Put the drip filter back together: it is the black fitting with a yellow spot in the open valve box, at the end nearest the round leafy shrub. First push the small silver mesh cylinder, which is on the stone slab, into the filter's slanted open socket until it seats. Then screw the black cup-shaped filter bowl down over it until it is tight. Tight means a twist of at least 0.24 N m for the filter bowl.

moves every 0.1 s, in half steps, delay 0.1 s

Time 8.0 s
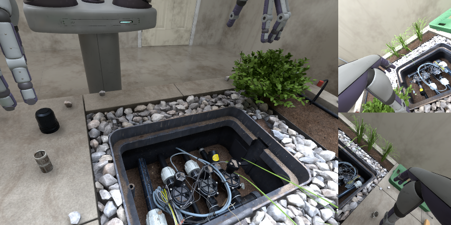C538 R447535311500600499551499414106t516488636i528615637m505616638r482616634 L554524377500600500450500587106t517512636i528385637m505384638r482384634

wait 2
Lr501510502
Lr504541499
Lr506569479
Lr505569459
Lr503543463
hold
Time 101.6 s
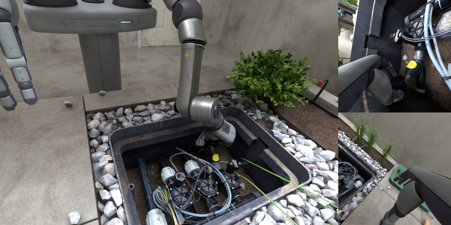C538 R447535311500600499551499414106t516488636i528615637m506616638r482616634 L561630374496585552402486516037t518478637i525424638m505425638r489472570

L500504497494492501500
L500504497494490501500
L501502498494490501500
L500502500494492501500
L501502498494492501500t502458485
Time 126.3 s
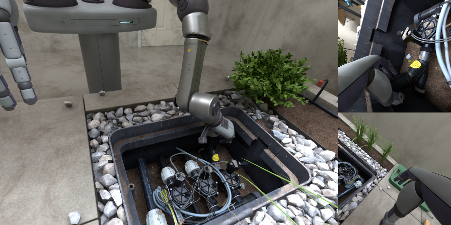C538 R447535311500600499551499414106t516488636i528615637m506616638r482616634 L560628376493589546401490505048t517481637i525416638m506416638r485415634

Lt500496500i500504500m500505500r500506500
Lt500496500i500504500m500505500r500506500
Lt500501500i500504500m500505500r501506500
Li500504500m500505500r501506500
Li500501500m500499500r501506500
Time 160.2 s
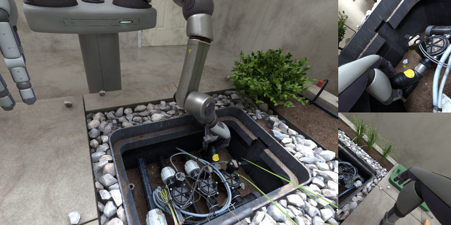C538 R446535311500600499551499414106t516488636i528615637m505616638r482616634 L558635370494599513401496484036t516473636i525420638m505421638r486422634

hold
hold
L500500500500500500500
hold
hold
hold
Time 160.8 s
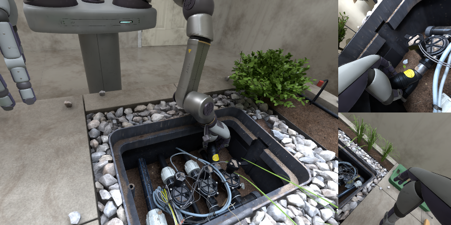C538 R446535311500600499551499414106t516488636i528615637m505616638r482616634 L558635370494599513401496484036t517473636i525420638m506421638r486422634

L500500500500500500500
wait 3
Lt505468490i498522495m500513495r500506498
Lt502486497i499509498m500506498r500503499
Lt500501500i500499500m500499500r500499500
Lt500501500
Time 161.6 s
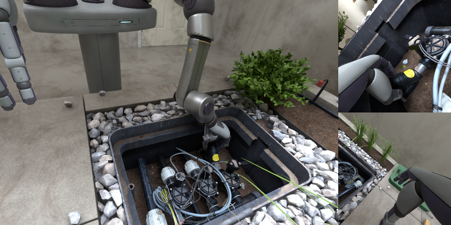C538 R446535311500600499551499414106t516488636i528615637m506616638r482616634 L559635370493599512401495484038t517474636i525419638m505421639r486422634

Lt500501500i500498500m500498500r500498500
Lt500501500i500498500m500498500r500498500
Lt500504500i500496500m500496500r500495500
Lt500512500i501490500m500491499r499491500
Li501492500r499491500
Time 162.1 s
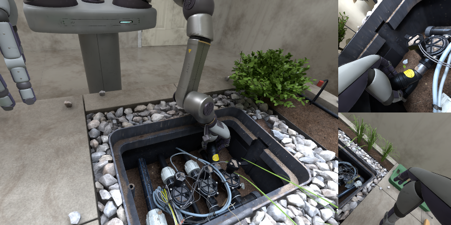C538 R446535311500600499551499414106t516488636i528615637m506616638r482616634 L558635370494599513401496484046t516478636i526415638m506417639r485417634

Lt500507500i500496500m500495499
Li500502500
hold
hold
L501490493502500497500
L503476484504500495500
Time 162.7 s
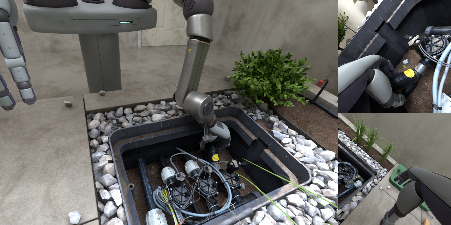C538 R446535311500600499551499414106t516488636i528615637m505616638r482616634 L559635370494599513401496484061t516487636i526411638m506410638r485410634

L502460481
L504450483
L493442479499502502500
L483438479496502505500
L475428480494502508500
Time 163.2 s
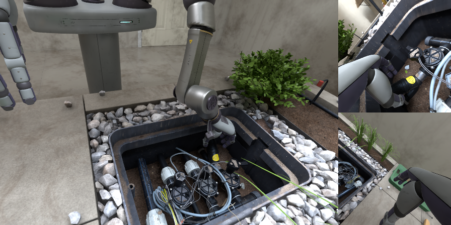C538 R446535311500600499551499414106t516488636i528615637m505616638r482616634 L558622365495599513401497485061t516487636i526411638m505410638r485410634

L467416484494500511500
L462406487496498512500
L462404487494498511500
L465412490493498509500
L468420489494498508500
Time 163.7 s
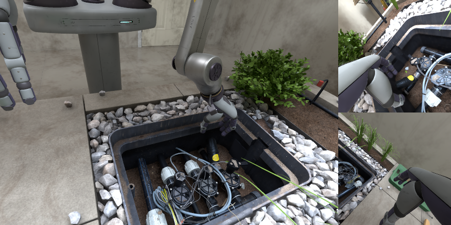C538 R446535311500600499551499414106t516488636i528615637m506616638r482616634 L548599360487599507402488485061t516487636i526411638m506410638r485410634

L475436493495498506500
L483448496496496505500
L491468498498498503500
L497488500499500502500
hold
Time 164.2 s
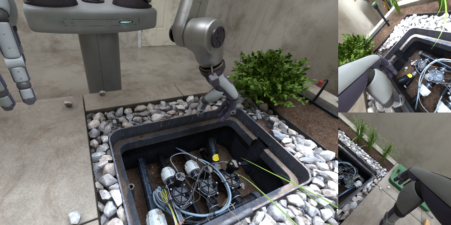C538 R446535311500600499551499414106t516488636i528615637m506616638r482616634 L543585359483598502403483484061t516487636i526411638m505410638r485410634

L500500500
hold
hold
hold
hold
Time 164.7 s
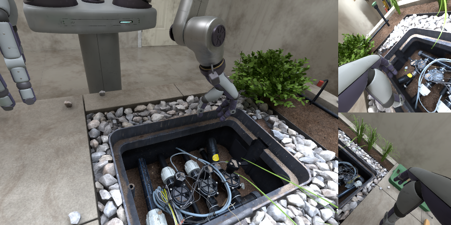C538 R446535311500600499551499414106t516488636i528615637m506616638r482616634 L543585359483598502403483484061t516487636i526411638m506410638r485410634

hold
hold
hold
hold
hold
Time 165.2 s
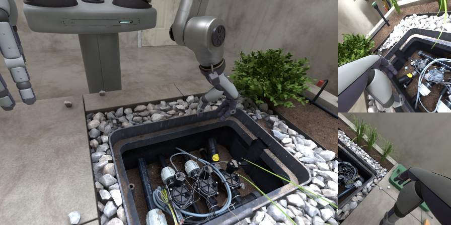C538 R446535311500600499551499414106t516488636i528615637m505616638r482616634 L543585359483598502403483484061t516487636i526411638m505410638r485410634

done
